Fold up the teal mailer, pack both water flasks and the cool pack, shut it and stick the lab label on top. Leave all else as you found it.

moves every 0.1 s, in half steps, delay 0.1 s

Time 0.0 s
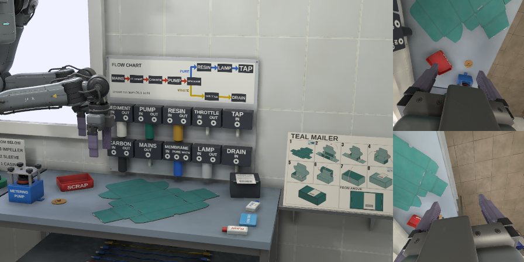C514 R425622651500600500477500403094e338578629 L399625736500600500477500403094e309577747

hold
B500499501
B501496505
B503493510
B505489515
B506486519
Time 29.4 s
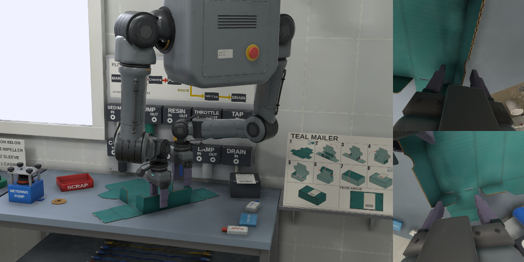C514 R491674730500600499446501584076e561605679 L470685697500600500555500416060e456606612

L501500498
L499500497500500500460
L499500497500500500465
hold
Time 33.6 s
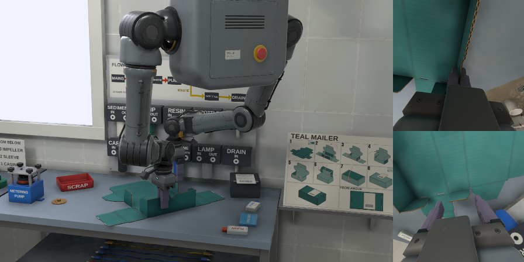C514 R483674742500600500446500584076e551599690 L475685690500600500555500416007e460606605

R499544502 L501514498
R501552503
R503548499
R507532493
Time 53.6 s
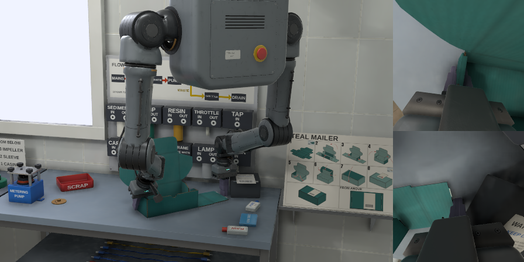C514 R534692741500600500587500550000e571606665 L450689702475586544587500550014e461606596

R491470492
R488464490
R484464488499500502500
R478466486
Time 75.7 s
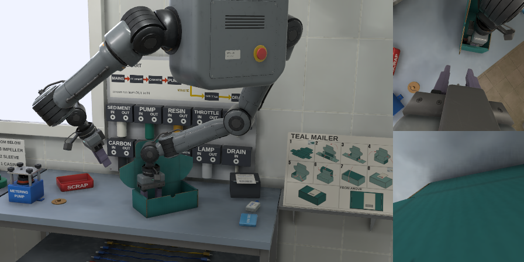C514 R463686702500600500587500550045e544600678 L422644696541588524550500413040e401575608

R501410498
R503436499
R500474500
R500496500
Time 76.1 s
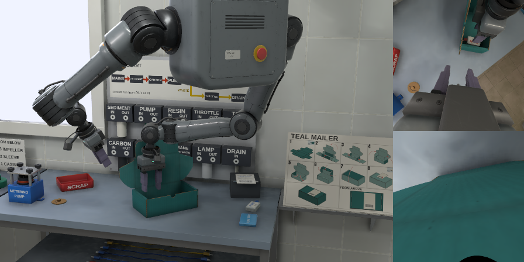C514 R463671701500600500587500550045e547601674 L422644696541588524550500413040e401575608

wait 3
R498500499
hold
R498500499
hold
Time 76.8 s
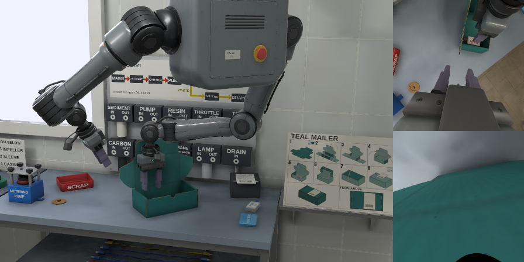C514 R463671701500600500587500550045e547601674 L422644695541588524550500413040e401575608

hold
R541494502500506500517
R584490506500512500500
R607492506500514500500
R603490506500516500500
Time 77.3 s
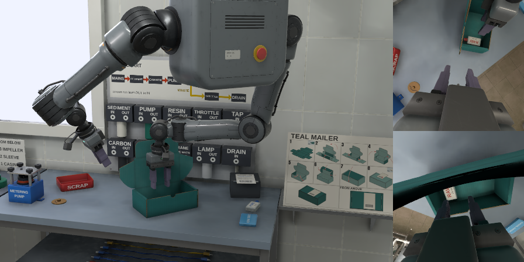C514 R477669702500600500590500544045e560605668 L422645695541588524550500413040e401575608

R600492506500518500500
R602498507500520500500
R601506509498526499500
R597512507498532499500
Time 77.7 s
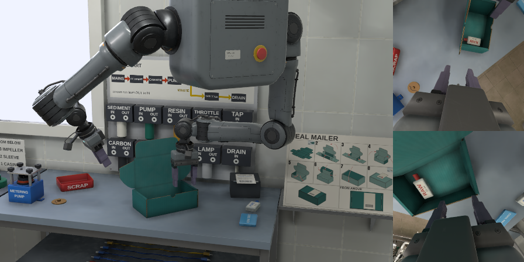C514 R499668704499600500596501528062e576606658 L422645695541588524550500413040e401575608

R597516507501534498500
R599518508501534498500
R598518510500534500500
R597516507500534500500
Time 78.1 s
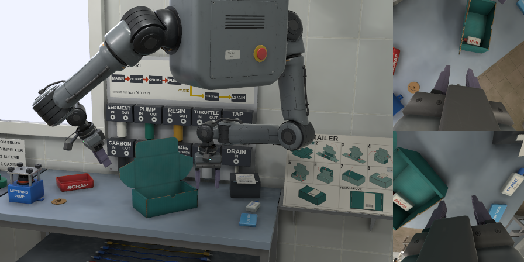C514 R521672706500600500600500503062e588604647 L422644696541588524550500413040e401575608

R597516507501536498500
R598516510501536498500
R598516510500534500500
R597516507500534500500
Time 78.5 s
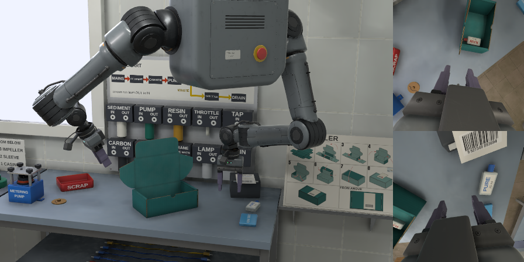C514 R543675708500600500597500476062e591600634 L422644696541588524550500413040e401575608

R597516507501534498500e485488460
R592516508501532498500e480492471
R558510506500520500500e485496483
Re496498495
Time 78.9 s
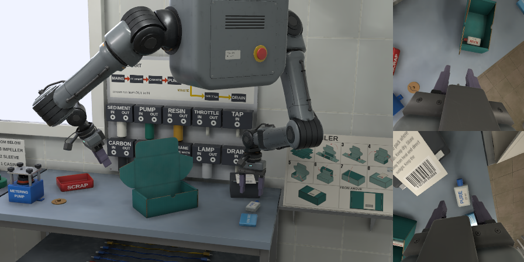C514 R561678709500600500589500455062e586598627 L422644695541588524550500413040e401575608

hold
hold
R502518497500496500500
R505536496500494500500
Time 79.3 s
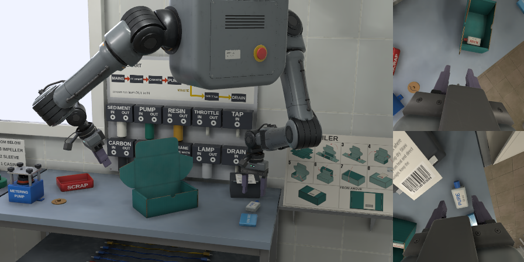C514 R561680709500600500590500456062e587598628 L422644696541588524550500413040e401575608

R504542498501494498500
R500538500
R500538500500498500500
R500534500
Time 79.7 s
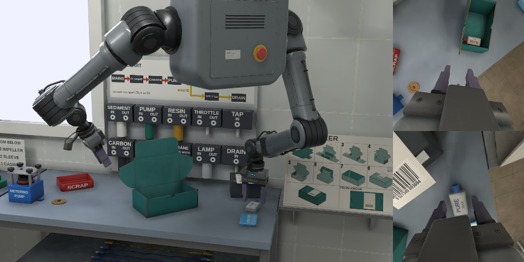C514 R561689708500600500591500459062e591598632 L422644695541588524550500413040e401575608

R500520500
hold
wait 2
R500500500500500500474
hold
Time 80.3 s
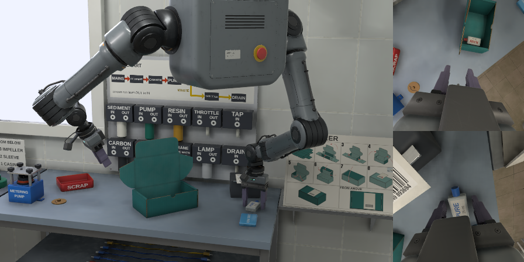C514 R561691708500600500591500459062e592599633 L422644695541588524550500413040e401575608

hold
hold
hold
hold
R500500500500500500494
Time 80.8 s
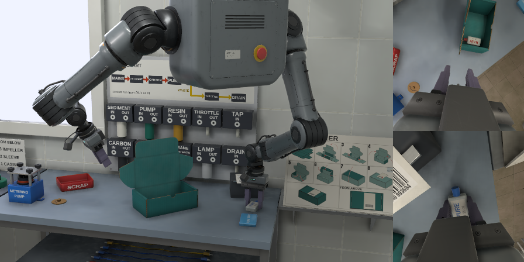C514 R561691708500600500591500459039e592599633 L422644695541588524550500413040e401575608

hold
R500476500
R500434500
R487410499500496500500
R463414498500486500500
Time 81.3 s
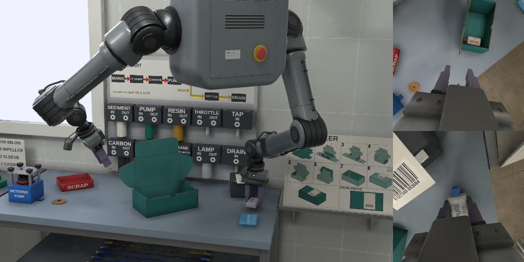C514 R561682708500600500591500459039e588597628 L422644695541588524550500413040e401575608

R436438500500476500500
R412466501498466499500
R399484503498462499500
R396492500499460502500
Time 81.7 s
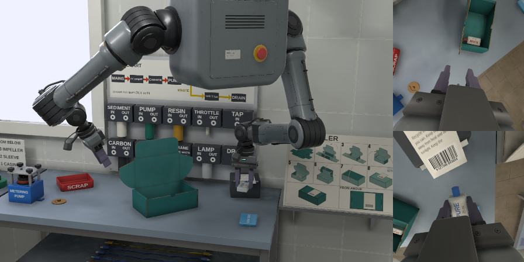C514 R546671708501600500598499479039e590600634 L422645695541588524550500413040e401575608

R395494498499460502500
R395492498499460502500
R396490500500460500500
R394490499500460500500
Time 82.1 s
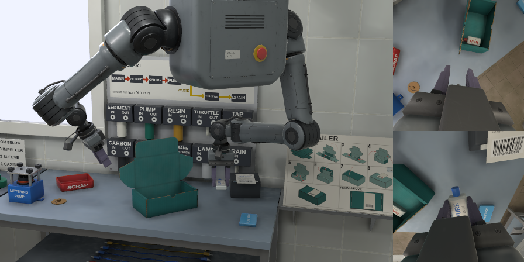C514 R523669708500600500600500509039e585604648 L422644696541588524550500413040e401575608

R394494499499462502500
R396496500499466502500
R395500502499472502500
R396506503500478500500
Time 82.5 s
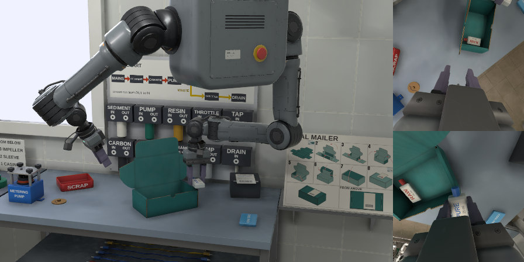C514 R500668708500600500593500536039e572606661 L422644695541588524550500413040e401575608

R395512502500482500500
R396514503501484503500
R421508502501488503500
R464502501
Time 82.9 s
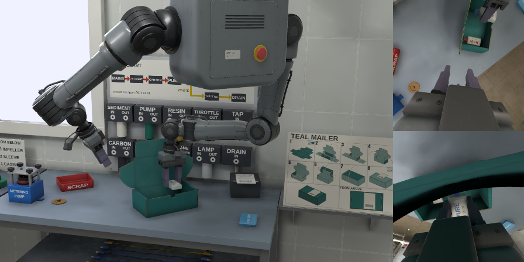C514 R477670709500600500587500549039e556604672 L422644696541588524550500413040e401575608

hold
hold
hold
R500530500
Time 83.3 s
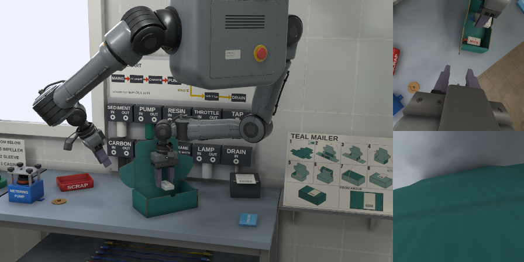C514 R475670709500600500587500550039e556604672 L422645695541588524550500413040e401575608

R500558500
R502568501e492494531
R499564502
R499554502
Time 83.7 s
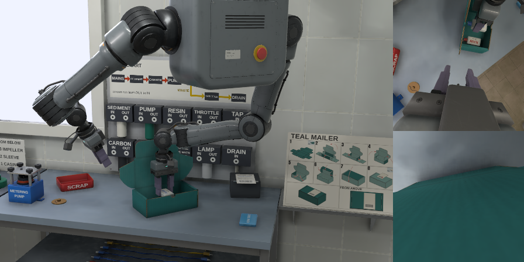C514 R475683709500600500587500550039e554602678 L422644695541588524550500413040e401575608

R498540496
R483522489
R472510485
R477502488
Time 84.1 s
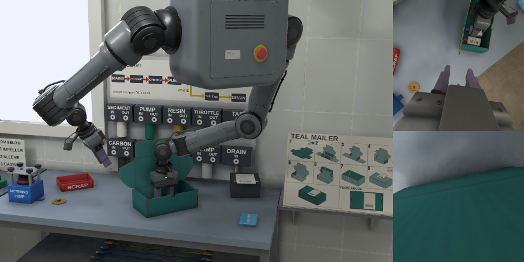C514 R473690707500600500587500550039e550601680 L422645696541588524550500413040e401575608

hold
hold
hold
R498500499500500500510
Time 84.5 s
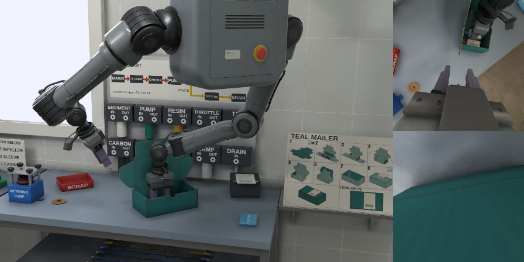C514 R471690706500600500587500550039e549601679 L422644695541588524550500413040e401575608

R500500500500500500506
hold
hold
R500494500
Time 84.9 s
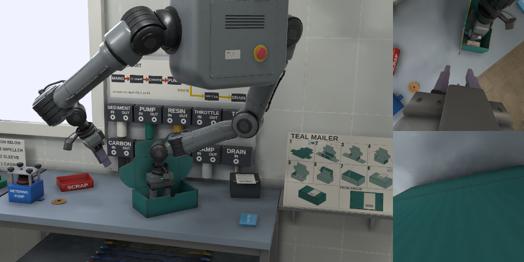C514 R471690706500600500587500550045e549601679 L422644696541588524550500413040e401575608

R501462498
R499428497
R501412498
R501416498
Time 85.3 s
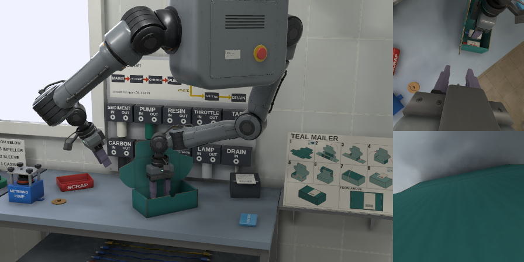C514 R471677706499600500587500550045e553603675 L422644695541588524550500413040e401575608

R501448498
R500482500
hold
hold
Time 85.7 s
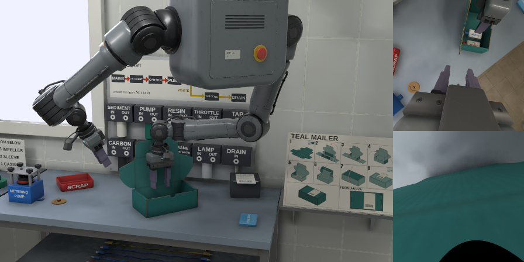C514 R471670706500600500587500550045e553603673 L422644696541588524550500413040e401575608

R538496484500504500537
R579490469500508500500
R599490463498512499500
R593490464500512500500
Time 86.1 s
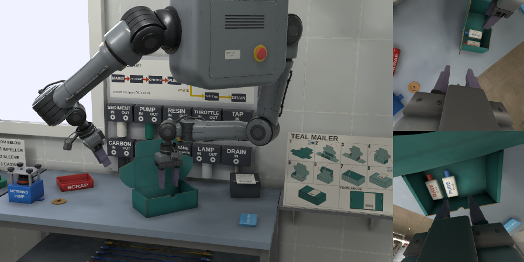C514 R485669701500600500589500545056e566606665 L422645695541588524550500413040e401575608

R591496465500516500500
R593504464498520499500
R594510467499522497500
R592516466501524498500
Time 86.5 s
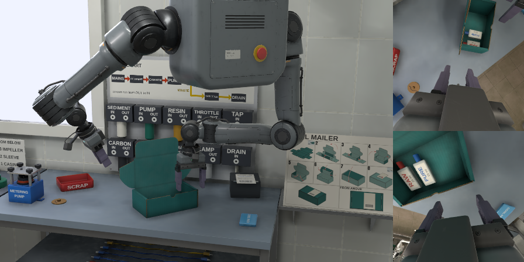C514 R505669693500600500595500532082e584605654 L422644695541588524550500413040e401575608

R592518466500526500500
R592520466500528500500
R590520467500528500500
R590518467500526500500
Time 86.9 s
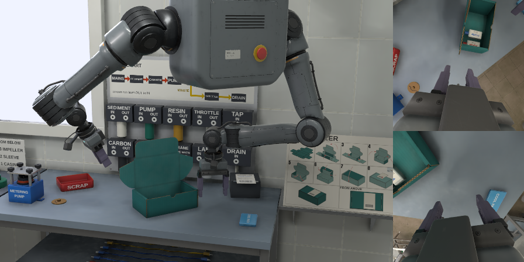C514 R525673686500600500599500511082e604599646 L422644696541588524550500413040e401575608

R591518465500526500500e578458478
R592518466500528500500e576454481
R593518469500528500500e568450474
R584518468500524500500e556450471
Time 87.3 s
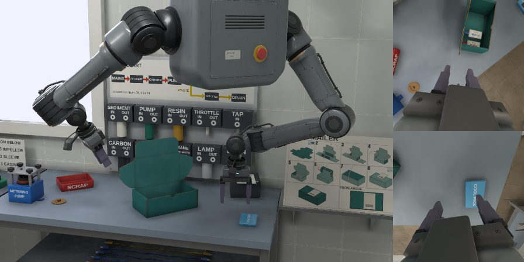C514 R545677678500600500600500490082e620588641 L422644696541588524550500413040e401575608

R552510481501514498500
hold
R499500502
hold
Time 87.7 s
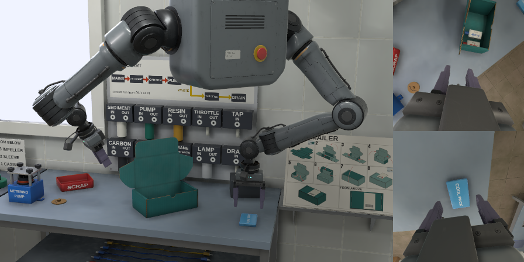C514 R552678676500600500599500484082e625584639 L422644696541588524550500413040e401575608

R501504498
R501520498500502500500
R502536497500504500500
R502540497
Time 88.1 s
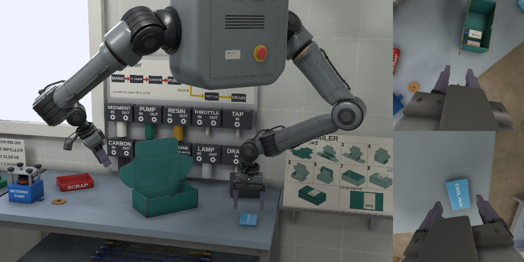C514 R552682675500600500598500483082e624585640 L422644696541588524550500413040e401575608

R503538499500502500500
R500538500
R500534500
R500520500
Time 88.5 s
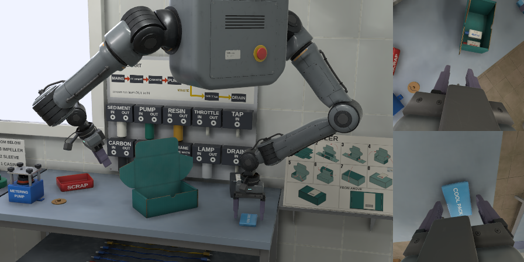C514 R552691675500600500598500482082e621588642 L422644695541588524550500413040e401575608

hold
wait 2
R500500500500500500474
hold
hold
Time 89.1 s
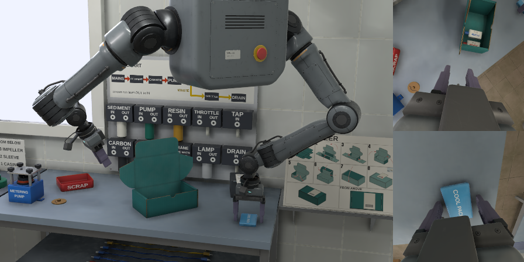C514 R553691675500600500598500482082e621588642 L422644696541588524550500413040e401575608

hold
hold
R500500500500500500494
R500474500
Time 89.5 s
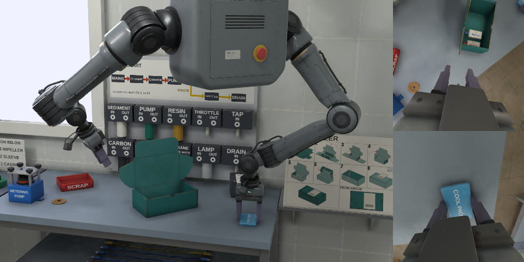C514 R553691675500600500598500482060e621588642 L422644695541588524550500413040e401575608

R500430500
R489410507500496500500
R466414521500486500500
R439438537500478500500
